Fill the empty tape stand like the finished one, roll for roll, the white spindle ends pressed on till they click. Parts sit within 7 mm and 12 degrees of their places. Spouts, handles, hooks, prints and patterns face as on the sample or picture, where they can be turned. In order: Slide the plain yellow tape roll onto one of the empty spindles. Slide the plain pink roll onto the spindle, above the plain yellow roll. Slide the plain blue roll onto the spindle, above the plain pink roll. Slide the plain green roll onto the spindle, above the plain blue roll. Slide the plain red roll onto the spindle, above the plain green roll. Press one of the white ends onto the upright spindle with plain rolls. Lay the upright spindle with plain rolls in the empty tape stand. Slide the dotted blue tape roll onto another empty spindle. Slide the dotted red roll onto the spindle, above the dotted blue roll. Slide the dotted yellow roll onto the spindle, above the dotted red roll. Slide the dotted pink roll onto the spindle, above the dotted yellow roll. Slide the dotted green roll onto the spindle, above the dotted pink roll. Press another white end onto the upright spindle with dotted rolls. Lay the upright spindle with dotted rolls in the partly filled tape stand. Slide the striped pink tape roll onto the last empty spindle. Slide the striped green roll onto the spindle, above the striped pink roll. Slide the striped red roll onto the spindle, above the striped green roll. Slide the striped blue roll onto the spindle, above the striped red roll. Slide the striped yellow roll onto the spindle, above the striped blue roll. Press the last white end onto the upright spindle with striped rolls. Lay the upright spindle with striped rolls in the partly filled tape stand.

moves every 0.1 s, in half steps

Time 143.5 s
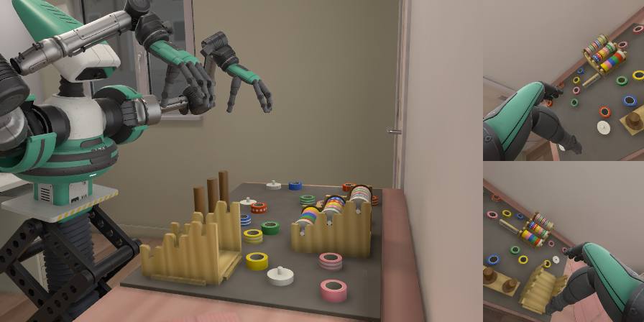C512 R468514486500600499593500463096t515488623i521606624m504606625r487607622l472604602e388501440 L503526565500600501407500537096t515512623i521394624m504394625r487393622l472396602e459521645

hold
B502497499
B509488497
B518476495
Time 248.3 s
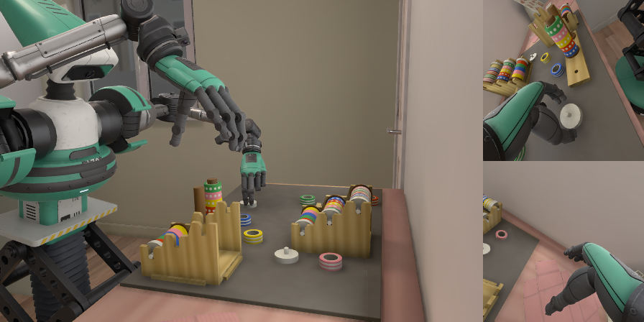C512 R483525417500600499591500458096t515488623i521606624m504606625r487607622l472604602e388509393 L500594563500600501504499600061t515490624i523414626m506414625r490459565l479461559e435527630

L500524500t500501500m500501500r500500501l500500501
L500514500t500502500
Lm500499500
Lm500498500
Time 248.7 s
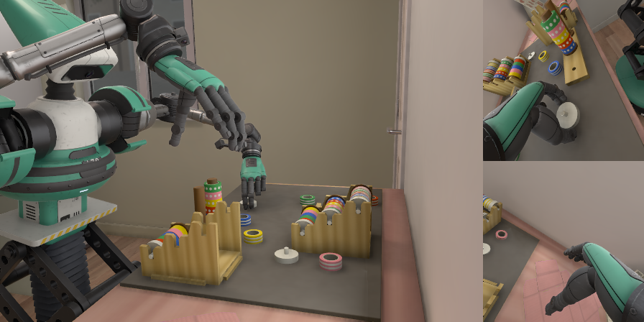C512 R483525417500600499591500458096t515488623i521606624m504606625r487607622l472604602e388509393 L500598563500600500504500600059t515490624i524416625m506416625r490460566l479461560e436528629

hold
Lt500497500i500503500m500502500
L500502500t500492500i500508500m500509500
L500500500t500488500i500512500m500512500
Lt500489500i500512500m500512500
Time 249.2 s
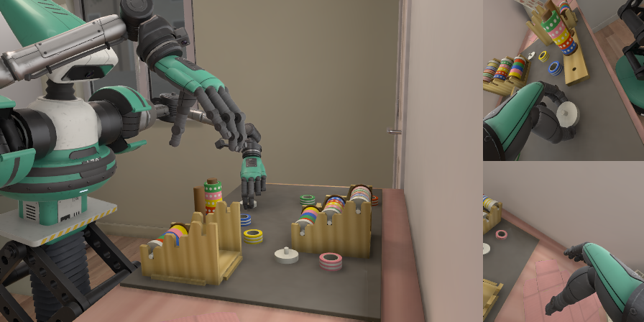C512 R483525417500600499591500458096t515488623i521606624m504606625r487607622l472604602e388509393 L500597563500600501504499600047t515485625i524422626m506424626r490460566l479461560e436528629

L499500502t500502500i500512500m500499500
Lt501489498i499504499m500505498r500500499l500500499
L499498502t502475495i498508498m500510497r500500497l500500497
L499476502t503465491i498512497m500514496l501500497
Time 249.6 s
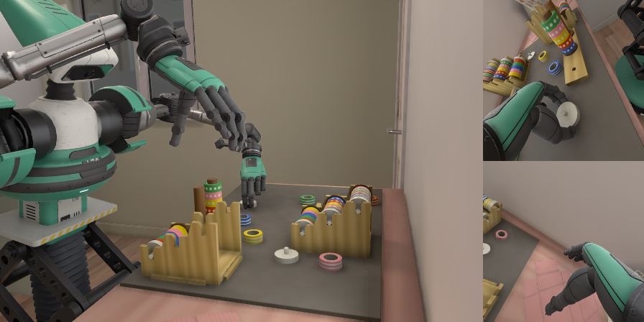C512 R483525417500600499591500458096t515488623i521606624m504606625r487607622l472604602e388509393 L500597563500600501504499600045t515485624i524424626m506425625r490460565l479461559e436528629

L498450499500502500500i498514497r500500497
L496426494t502467491i498517497m500517495r500500497l501499497
L494412490500504500500t502468491r500500497
L489406481500504500500r500500497l500500498
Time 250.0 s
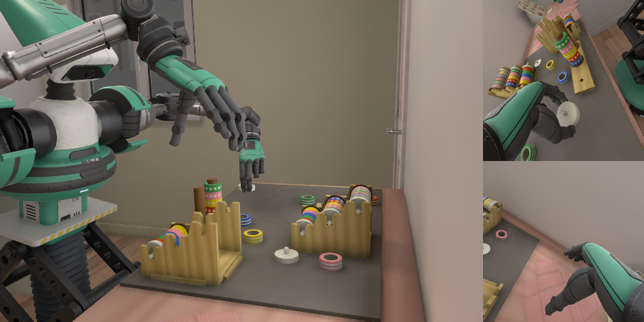C512 R483525417500600499591500458096t515488623i521606624m504606625r487607622l472604602e388509393 L499581562501600501506499600044t515483624i524424626m506425625r490460561l479460555e434527630

L483408472500506500500r500500497l500500498
L476416457499506502500
L469424445499508502500r500499497l500499498
L460438430500508500500
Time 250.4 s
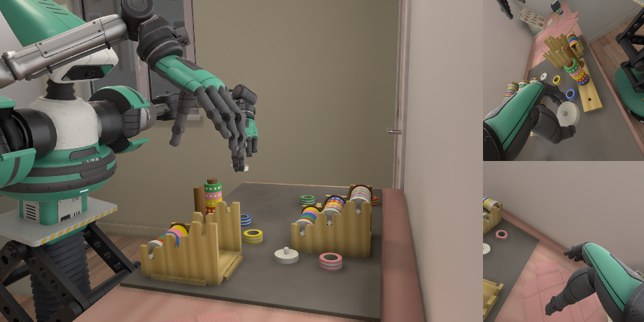C512 R483525417500600499591500458096t515488623i521606624m504606625r487607622l472604602e388509393 L494565552500600501510499599044t515483624i524424626m506425625r490459558l479460552e436526629

L453452418500508500500
L448468410500508500500m499517495r499499499l500499499
L446480405499510502500
L446486405499510502500
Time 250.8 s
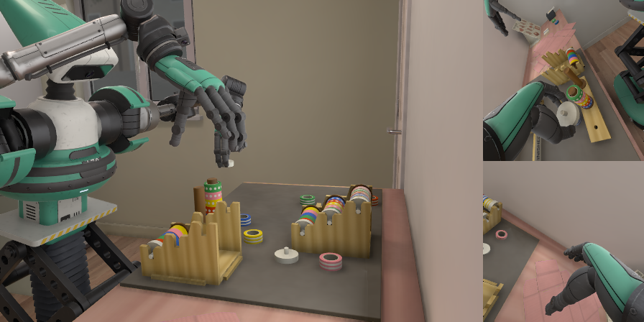C512 R483525417500600499591500458096t515488623i521606624m504606625r487607622l472604602e388509393 L483558534501600501517499599044t515483624i524424626m505425625r490458557l478459551e444527626

L450488410499508502500r500498499
L461502433500506500500
L474514457
L487514481
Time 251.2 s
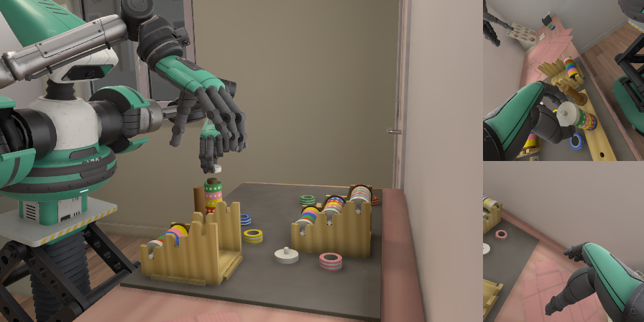C512 R484525417500600499591500458096t515488623i521606624m504606625r487607622l472604602e388509393 L477559522501600502520498598044t515483624i524424626m505425625r490457556l478459551e454528620

hold
hold
hold
L500508500501500494500
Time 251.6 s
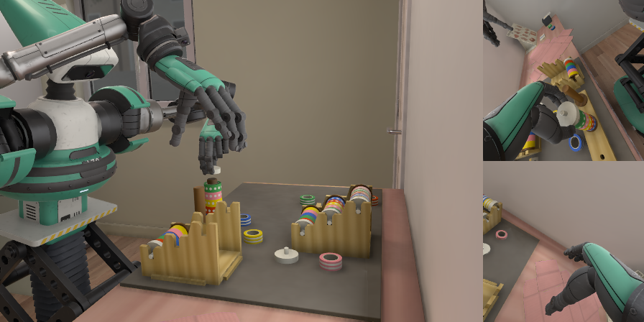C512 R483525417500600499591500458096t515488623i521606624m504606625r487607622l472604602e388509393 L476560521501600501520499598044t515483624i524424626m505425625r490457556l478459551e454528620

L500516500499500488500
L500518500500500487500
L500518500500500491500
L500518500
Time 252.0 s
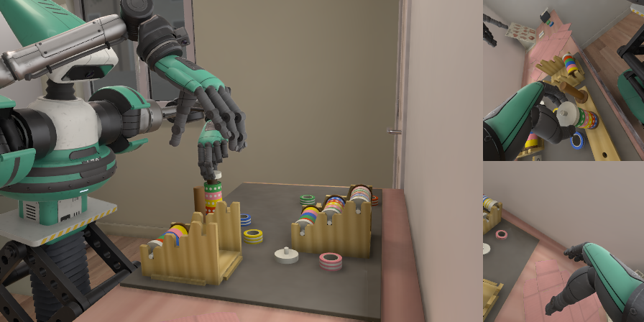C512 R483525417500600499591500458096t515488623i521606624m504606625r487607622l472604602e388509393 L476563521508600501520497598044t515483624i524424626m505425625r490457556l478459551e453529621

L500518500t501468491
L500520500
L500524500
L500530500
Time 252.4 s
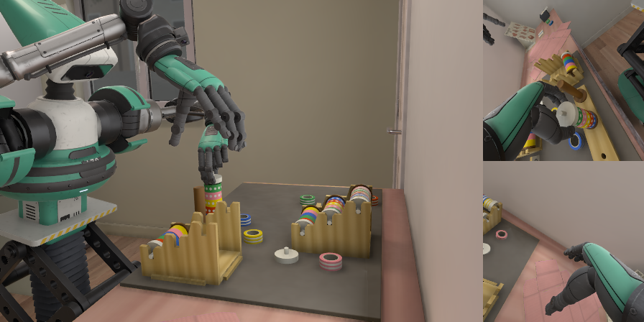C512 R483525417500600499591500458096t515488623i521606624m504606625r487607622l472604602e388509393 L476567521509600501520497598044t514484624i523425626m505425625r490457556l478459551e452529621

L502532501
L502526501t503467491m500515496
L502524501502500501500
hold
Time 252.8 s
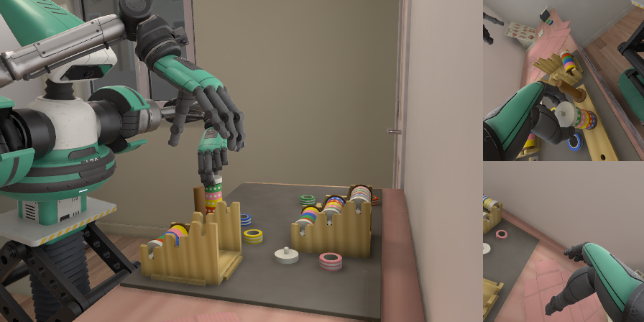C512 R483525417500600499591500458096t515488623i521606624m504606625r487607622l472604602e388509393 L476568521509600500520498598044t514484624i523426625m505426624r490457556l478459551e451529622

hold
L504506502t502474495i499511498m500511498
L502494501t500491499i500503499m500504499
L500486500t500505500i500498500m500499499
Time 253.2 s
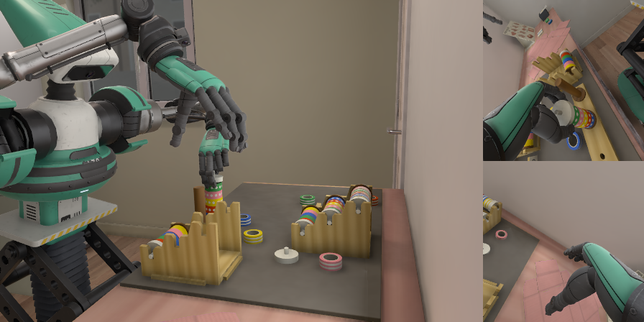C512 R484526417500600499591500458096t515488623i521606624m504606625r487607622l472604602e388509393 L477568521509600501520497598040t515482624i524427625m505426625r490457556l478459551e452529622

L498488499t500505500i500497500m500498499
Lt500505500i500497500m500498500
L500494500t500504500i500497500m500497500
L502500501498496508500t500506500i500494500m500494500r500501501l500501501
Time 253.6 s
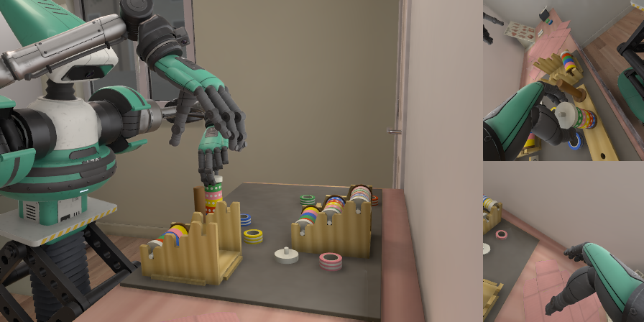C512 R483525417500600499591500458096t515488623i521606624m504606625r487607622l472604602e388509393 L477567521508600501520497598050t515488624i524423625m505423624r490457556l478459551e452529621

L504504500498492517500t500508500i500490500m501489500r500501502l501502503
L506510501496488527500t500505500i500492500m501492501r500502506l501502505
L505512503495486533500t500502500r500501504
L507514503494484535500t500499500r500501507
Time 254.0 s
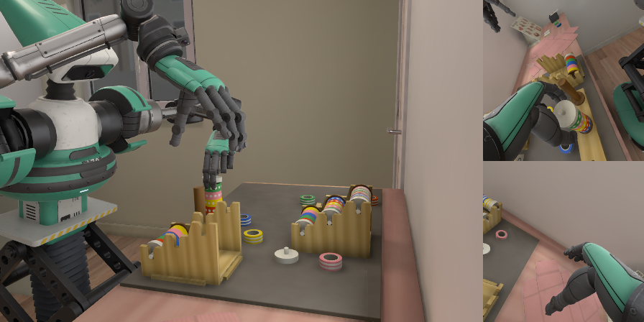C512 R483525417500600499591500458096t515488623i521606624m504606625r487607622l472604602e388509393 L477569521488599498511503599065t515494624i524414625m506414625r490459561l479461556e452530621

L507514503494482535500r500501505l500500502
L507516503493482537500r500501503
L507514503493482537500r500500501l500500502
L505516503493484537500r500500501
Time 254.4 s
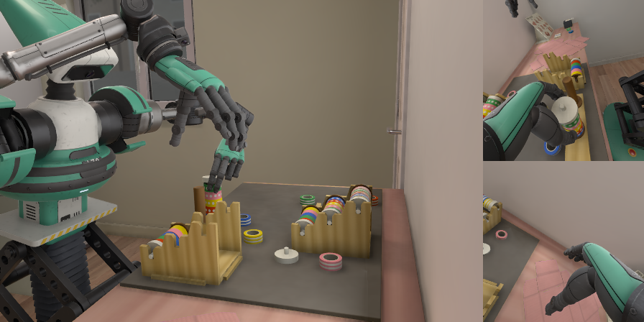C512 R483525417500600499591500458096t515488623i521606624m504606625r487607622l472604602e388509393 L477572521464593491496508600064t515493624i524414625m506414625r490460565l479461558e452531621

L505516503494484535500l500500502
L505516503494484535500
L507516503494482535500
L507516503494482535500
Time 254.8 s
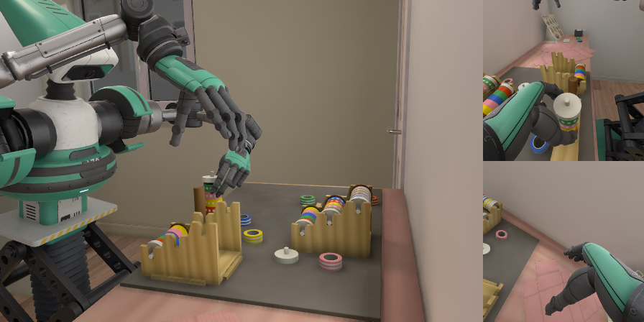C512 R483525417500600499591500458096t515488623i521606624m504606625r487607622l472604602e388509393 L478575521443580482482510598064t515493624i524414625m506414625r490460566l478461560e453532621

L505518503494482535500
L505518503493484537500
L505518504493484537500
L505518504494484535500
